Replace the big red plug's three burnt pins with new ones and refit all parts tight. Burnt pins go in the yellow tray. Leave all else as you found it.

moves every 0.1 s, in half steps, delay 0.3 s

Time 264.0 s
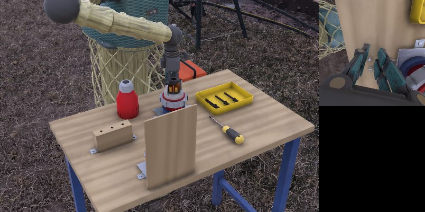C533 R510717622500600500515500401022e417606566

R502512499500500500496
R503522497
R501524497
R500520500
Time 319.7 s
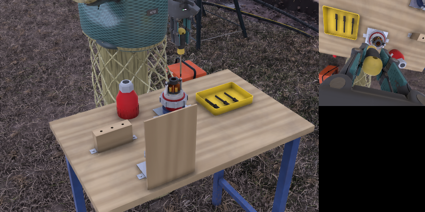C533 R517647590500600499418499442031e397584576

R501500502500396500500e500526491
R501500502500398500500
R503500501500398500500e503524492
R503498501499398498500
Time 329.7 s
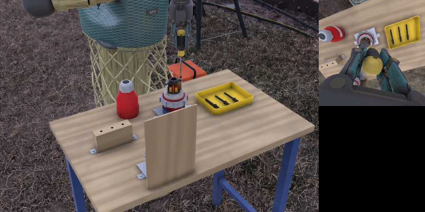C533 R518649590501600501595500470031e399601570

R500506500500604500500
R500506500500602500500e494484505
R499506498500602500500
R499506498500604500500e498484505
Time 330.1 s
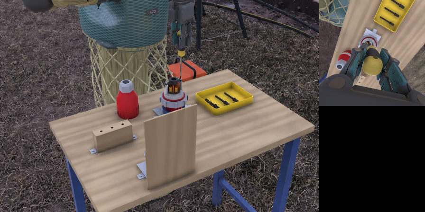C533 R518650590501600500546500411031e398597572

R500506500500604500500
R500506500500604500500e501480506
R500506500500604500500e500486504
R500506500500604500500
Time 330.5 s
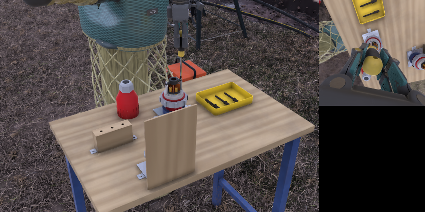C533 R518650590501600499472500404031e397592573

R500506500501604502500e501478506
R499506503501602502500
R499506503500602500500e503480507
R499506503500604500500
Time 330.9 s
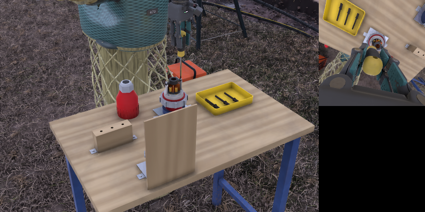C533 R517650589501600499417500444031e397589574

R500506500503604501500e503480507
R501506502503598501500e502484505
R501506502500564500500
R501506502500526500500
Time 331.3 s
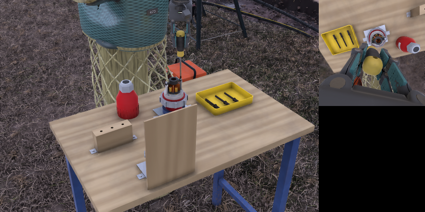C533 R517650590499600499404500527031e398582576

hold
hold
R500496500
R501486502500492500500
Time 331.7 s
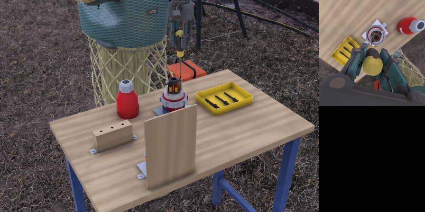C533 R517650590499600499416500554031e398580577

R501484502500456500500e497508497
R501490502497418499500e497522493
R502498499497400499500e496526491
R501500497500398500500
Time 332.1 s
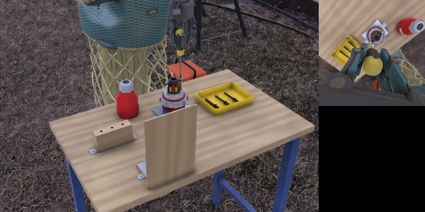C533 R517647590499600499409500541031e398580577

R500500500500398500500e498526490
R503498501500398500500
R503500501500398500500e500526491
R503498501499398498500
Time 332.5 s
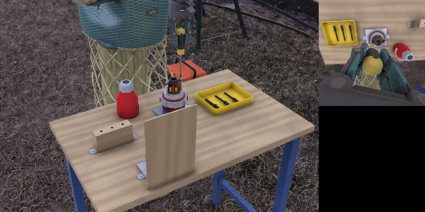C533 R517647589501600498406500467031e397586575

R501500502499398498500e499526492
R501498502498398501500
R501502502498396501500e503524492
R503500503500396500500
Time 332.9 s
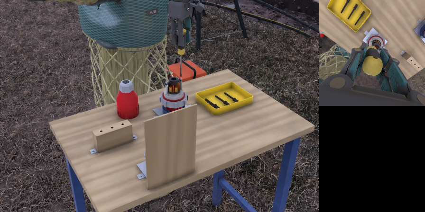C533 R518647589502600499448500415031e397590574

R501500502500398500500e501524493
R501498502499398498500
R501500502499398498500e504522494
R501498502500398500500e506522493
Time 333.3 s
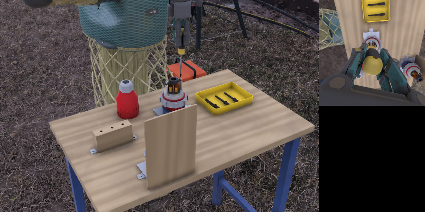C533 R518647590501600500532500405031e398596572

R501500502500398500500
R501500502500398500500e506522493
R501498502499396498500
R500500500499396498500e506520495
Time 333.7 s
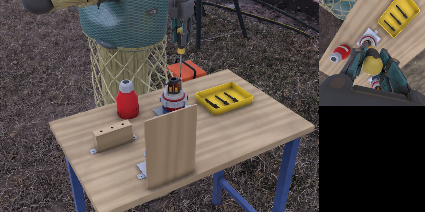C533 R518647590501600502584500446031e398599571

R500498500497398499500
R499500503498398501500e506518495
R499498503500398500500
R500500500500400500500e506520495
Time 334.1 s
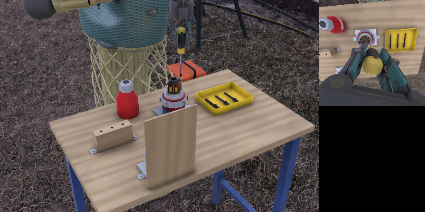C533 R518647590500600502598499522031e399603570

R500500500500432500500
R501502502500474500500
hold
R501498502
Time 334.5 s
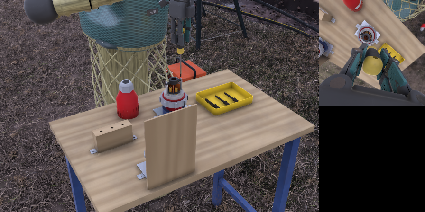C533 R517647590499600501558500581031e400607569

R501498502500500500500
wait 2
R501506502
R501512502
R501514502
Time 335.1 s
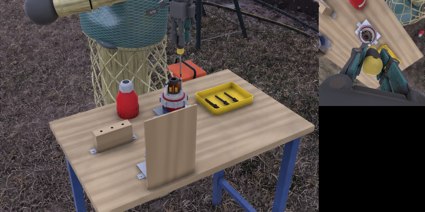C533 R517647590499600501554500584031e401608568

R501512502500516500500
R501508502500556500500e498498501
R502506499501590502500e496494502
R502506499503602501500
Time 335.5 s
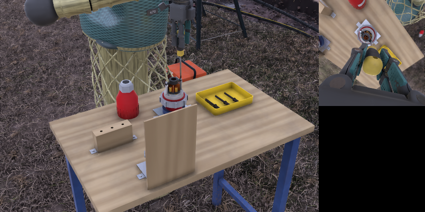C533 R517650590499600501557500582031e400608568

R502506499502606499500e494486505
R503506501500606500500
R503506501500606500500e495486504
R502506499500606500500e493490503
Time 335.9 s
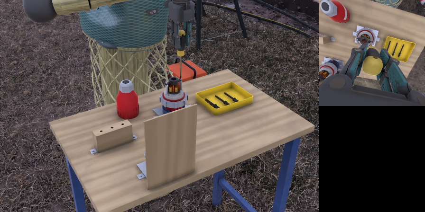C533 R518650590500600502594500533031e400606569

R502506499502606499500
R501506497502606499500e494486505
R502506499500606500500
R500506500500606500500e495488504
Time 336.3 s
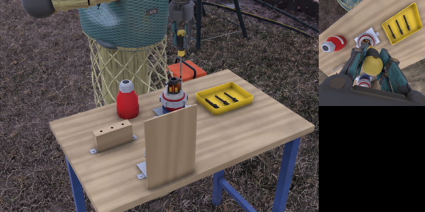C533 R518650590501600501590500456031e399602570

R500506500500604500500
R499506498500604500500e496482506
R499506498500598500500
R500506500500576500500e497488503
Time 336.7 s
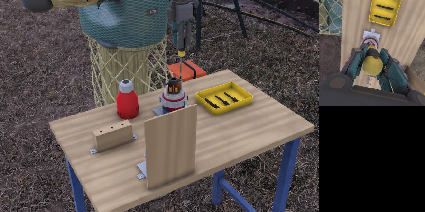C533 R518650590502600500523499403031e398597571

R500506500500558500500
R500506500501550502500
R500506500500550500500e501494502
R500506500500550500500
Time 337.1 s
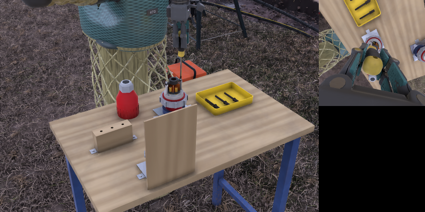C533 R518650590502600499464499407031e397594573

R500506500500550500500
R500506500500550500500e501494502
R500506500500550500500
R500506500501550502500
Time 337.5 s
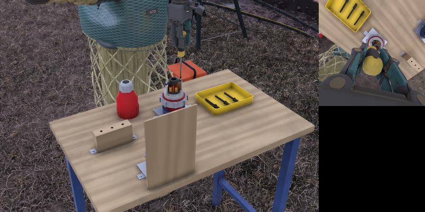C533 R517650590501600498436500423031e397592573

R500506500501550502500e501492502
R499506503500550500500
R499506503500550500500
R501506502501550502500e503494501
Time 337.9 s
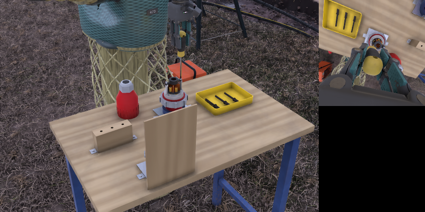C533 R517650589501600498411500455031e398589574

R501506502501550502500
R500506500501552502500
R498506501502548499500e501494502
R498506501500534500500
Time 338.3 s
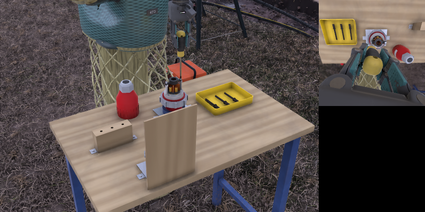C533 R517650590500600498401499489031e398587575

R500506500500524500500
R500506500501520502500
R501506502500520500500
R501506502500520500500
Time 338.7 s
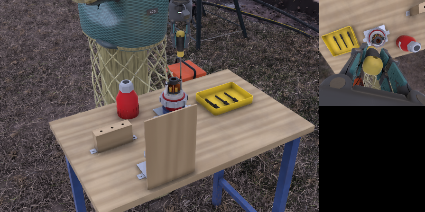C533 R517650590500600498401500513031e398585575

R500506500502520499500
R500506500502520499500e500504500
R500506500500520500500
R500500500500498500500
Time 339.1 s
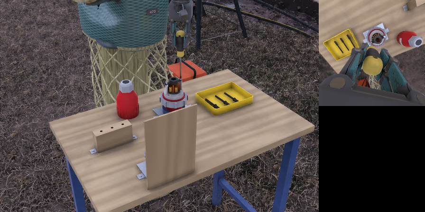C533 R517650590499600498404500526031e398584576

hold
hold
hold
hold
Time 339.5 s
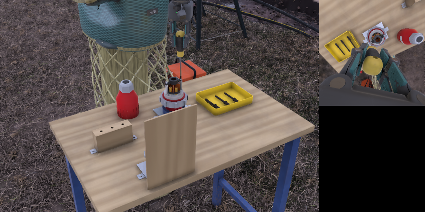C533 R517650590499600498404500528031e398584576

R503492501
R502484499500498500500
R500478500500494500500
R498476501500486500500
R497482499500462500500e495506498
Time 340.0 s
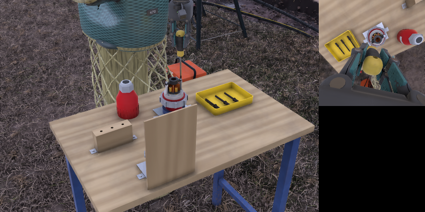C533 R517648589499600498404500528031e398583576

R496492495500436500500e493518494
R493498494500416500500e490524493
R493498494497406499500e489526494
R492498497497402499500e489526494
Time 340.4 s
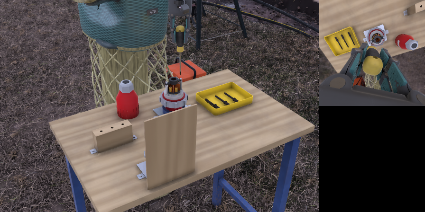C533 R517645589500600498400500507031e397583576

R492500497500402500500
R494500496500402500500e489524494
R494500496500400500500
R492498497498400501500e491524495
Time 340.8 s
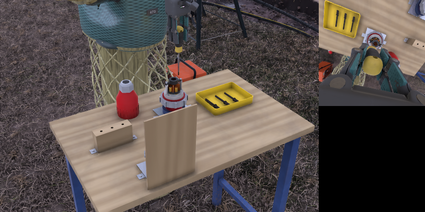C533 R515644588501600498420500440031e395588575

R490498498497402499500
R492498497499402498500e489526496
R490500498500402500500
R490500498500400500500e494522496
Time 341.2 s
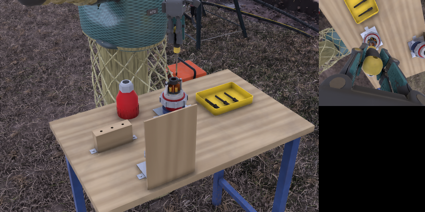C533 R513644587502600499491499400031e392594574

R492498497500400500500e496522495
R492498497500402500500
R489500496500402500500e494520496
R489500496499402498500e494524496
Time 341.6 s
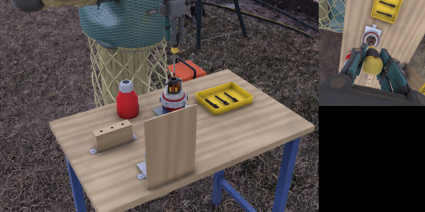C533 R511644586502600501554500416031e390598573

R489500496499400498500e495520498
R489498496498400501500e497516497
R490498498498402501500e497516497
R490498498500402500500e497518497
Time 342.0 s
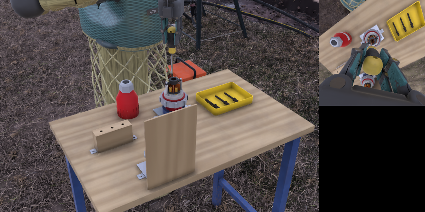C533 R508644585501600503597499475031e389603572

R489500496500400500500e495516498
R489498494500400500500e493512499
R489500494500402500500e497514499
R491500495500408500500e497514499
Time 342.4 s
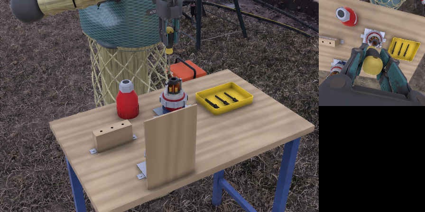C533 R506644584499600502583500556031e388607572

R491500495500418500500e496512500
R495508498500444500500e497512499
R497514499500470500500
R500510500
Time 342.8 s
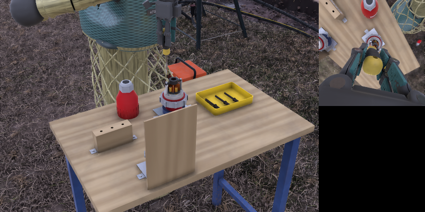C533 R503644583497600501528499596031e387610572

hold
R501498502499500498500
hold
hold
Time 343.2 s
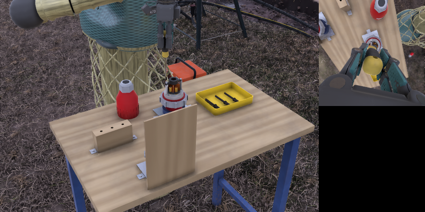C533 R503646582497600501515499599031e387612572

R501504502
R503510501
R501514502
R501514502500506500500
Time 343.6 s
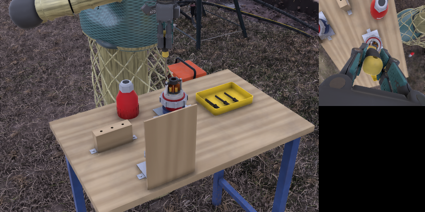C533 R503646582498600501515499599031e386612572

R501508502500542500500e498500501
R503508501498582501500e498498501
R503508501501602502500e495492502
R503506501501606502500e495490502
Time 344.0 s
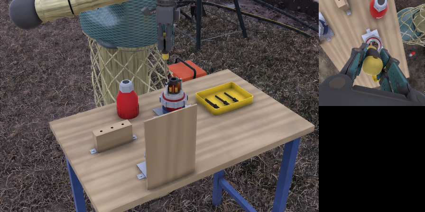C533 R503648583498600501521499598031e386612572

R503506501500606500500
R503506501500606500500e493494503
R502506499500606500500
R502506499502606499500e494490505
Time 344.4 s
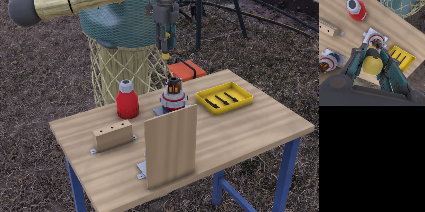C533 R503649583499600502587500549031e385609572

R502506499502606499500
R502506499500604500500e493494503
R504506498502604499500
R504506498502604499500e495490504
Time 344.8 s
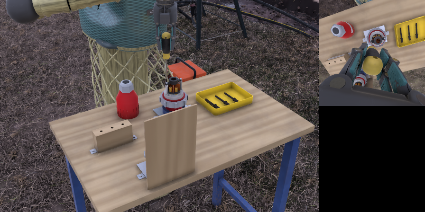C533 R503649583501600502598500482031e384608573

R502506499502602499500
R500506500500602500500e495490504
R499506498500602500500
R499506498502602499500e495490504
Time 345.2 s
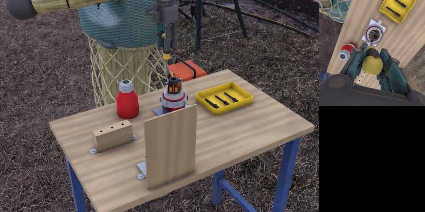C533 R504649582502600501558500418031e383605574

R499506498502602499500
R500506500500600500500e499490503
R500506500501600502500
R500506500503600501500e503488503
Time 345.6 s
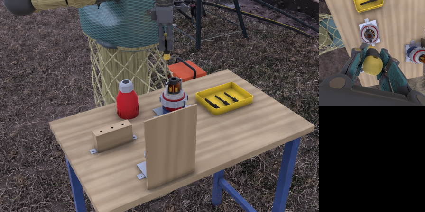C533 R503649582503600499485500401031e382602575

R500506500502602499500
R498506501502602499500e502488504
R500506500502602499500
R501506502500600500500e503488503
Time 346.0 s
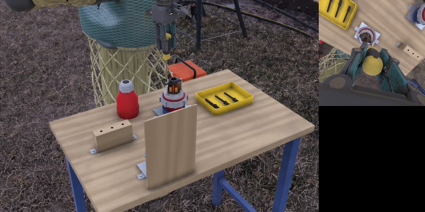C533 R503649582501600497416499445031e382597576

R501506502500600500500
R501506502502604499500e502488504
R501506502502598499500
R501506502502562499500
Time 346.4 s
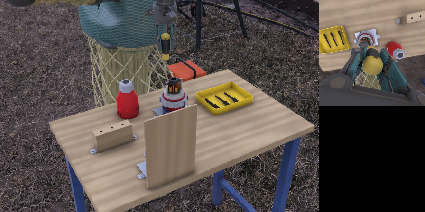C533 R503649582499600497402500518031e383594577

hold
hold
hold
R500496500500502500500e497508497
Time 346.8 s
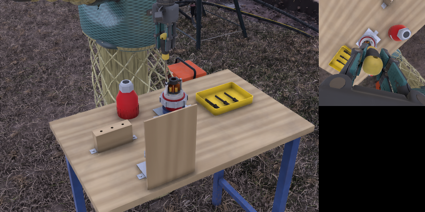C533 R503649582498600498420500560031e383591578

R500486500500494500500
R502484499500458500500
R502488499499418498500e495512498
R503496501499400498500e494518496
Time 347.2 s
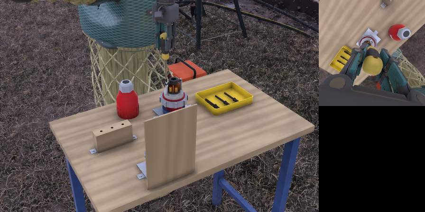C533 R503648582498600498420500560031e383591577

R502500499498398501500e498518495
R502500499498398501500
R503500501500398500500e498518496
R503498503500398500500
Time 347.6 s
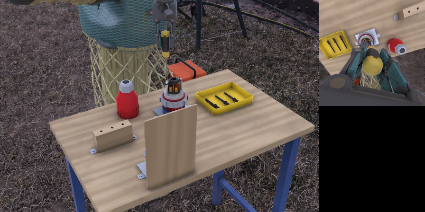C533 R503646582500600497400500504031e382594577

R503500501500398500500e498520495
R503498501499398498500
R503500501499398498500e500520496
R503498503497396499500
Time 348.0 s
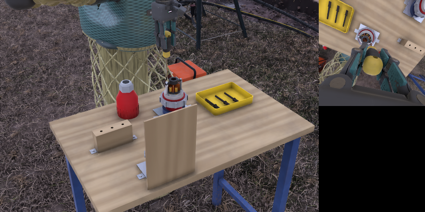C533 R503646582502600498433500426031e382598576

R502500504498396501500e502518495
R501498502500398500500
R501500502500398500500e506516495
R501500502500398500500
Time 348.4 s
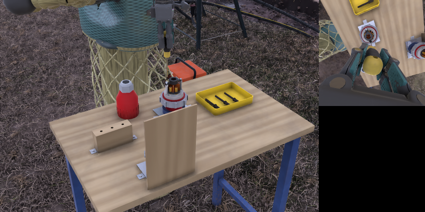C533 R504646582503600499495500400031e382601575

R501500502499398498500e506516495
R502500504499396498500
R499500503498396501500e508516494
R499498503498398501500
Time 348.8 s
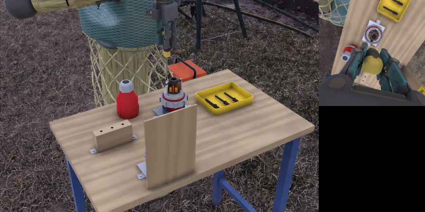C533 R504646582502600502566500425031e383604574

R501500502500398500500e506512495
R501498502500398500500e508514494
R499500503499398498500
R499500503499396498500e505516496
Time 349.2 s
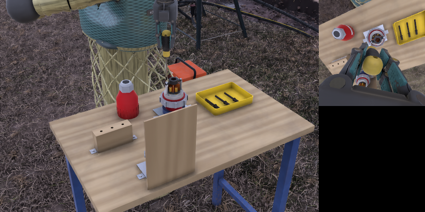C533 R503646582500600503600500493031e384607573

R498498501500400500500
R500498500500432500500
hold
R501500502500496500500
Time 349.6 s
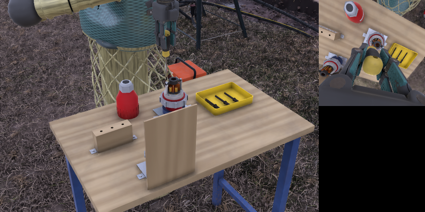C533 R503646583498600502570500572031e386611572

hold
hold
R501504502
R501508502498498501500
R500512500
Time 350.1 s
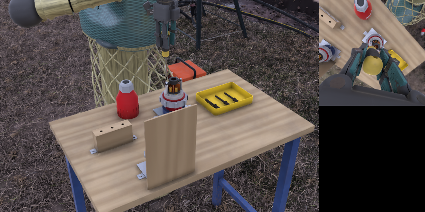C533 R503646583498600502561499579031e386611572

R502514499500502500500e499512498
R503510501500536500500e497508499
R503506501500576500500e495496502
R503506501500598500500
